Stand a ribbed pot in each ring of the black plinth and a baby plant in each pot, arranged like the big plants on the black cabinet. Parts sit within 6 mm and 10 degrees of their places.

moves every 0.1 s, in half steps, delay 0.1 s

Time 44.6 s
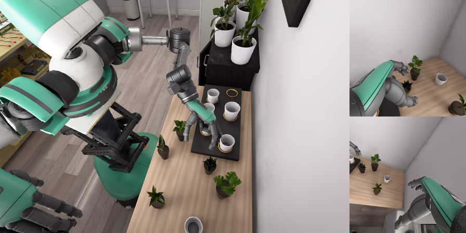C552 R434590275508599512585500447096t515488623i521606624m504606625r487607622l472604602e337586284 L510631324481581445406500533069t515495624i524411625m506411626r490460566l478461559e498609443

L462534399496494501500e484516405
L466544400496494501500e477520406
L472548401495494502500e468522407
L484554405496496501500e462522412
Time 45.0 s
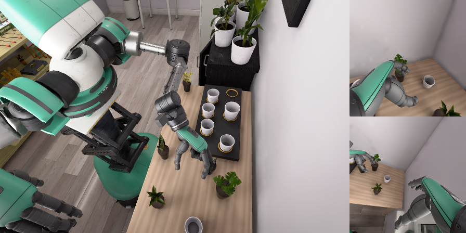C552 R434590275508599512585500447096t515488623i521606624m504606625r487607622l472604602e337586284 L502638303482580442404500529069t515495624i524411625m506411626r490460566l478461559e495612422

L497558408496496501500e456518416
L513564417496494501500e458504423
L524562428496494501500e455502430
L525552448e462508448
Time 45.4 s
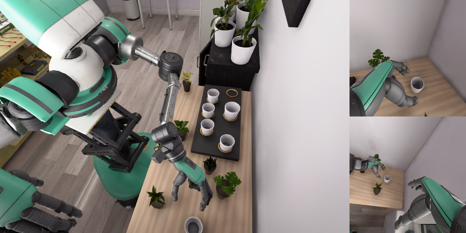C552 R434590275508599512585500447096t515488623i521606624m504606625r487607622l472604602e337586284 L501650283483578440404500526069t515495624i524411625m506411626r490460566l478461559e487615405

L520538467497498501500
L514522486
L506506496498498499500
hold
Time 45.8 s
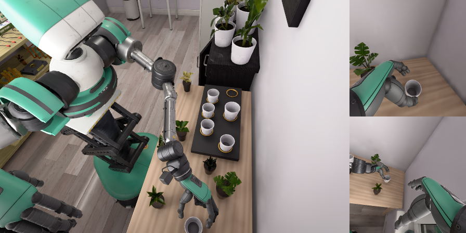C552 R434590275508599512585500447096t515488623i521606624m504606625r487607622l472604602e337587284 L505658275484577438403499525069t515495624i524411625m506411626r490460566l478461559e480617396

hold
L499514496
L498528487
L495538483
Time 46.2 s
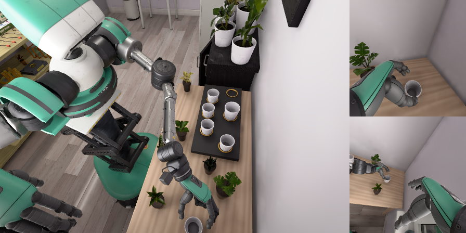C552 R434589275508599512585500447096t515488623i521606624m504606625r487607622l472604602e337586284 L505659275485577438403500524069t515495624i524411625m506411626r490460566l478461559e480617396

L497540486
L497538490
L498530495
L500518500
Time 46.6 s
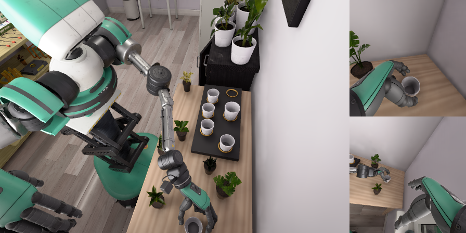C552 R434590275508599512585500447096t515488623i521606624m504606625r487607622l472604602e337586284 L504667272484577438403500524069t515495624i524411625m506411626r490460566l478461559e475620392

hold
hold
hold
L500502500t500494500i499505500m500506500
Lt500489500i499511500m500511500
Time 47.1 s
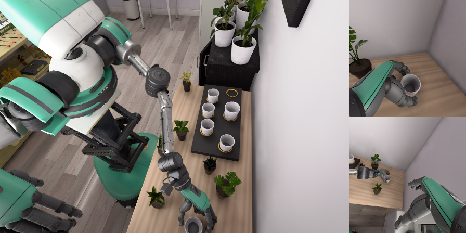C552 R434590275508599512585500447096t515488623i521606624m504606625r487607622l472604602e337586284 L504670271485577438403500524069t515495624i524411625m506411626r490460566l478461559e474621391

L500502500t500488500i500512500m500512500
L500500500t500489500i500511500m500512500
Lt500499500i500500499m500501499
L498496499t500494499i499502499m500501498r500500499l501500499
